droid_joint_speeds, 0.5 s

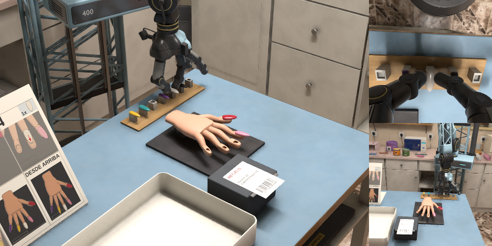R joints 13 30 21 141 -37 15 -64, 459 54 866, -1 2 -100, -29 96 3, 10, tips 0 -18 176, 30 115 164, 0 16 178, -30 116 164. Torso joints 525. Camera 1779 -735 1751, -71 45 -55, 54 84 -2

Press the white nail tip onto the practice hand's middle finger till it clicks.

[0.07, -0.04, 0.08, 0.00, 0.05, 0.06, -0.05, 1.00, 0.000, 0.000, 0.000, 0.000, -0.025, 0.016, 0.000, 0.000, 0.000, 0.000, -0.024, 0.015, 0.000]
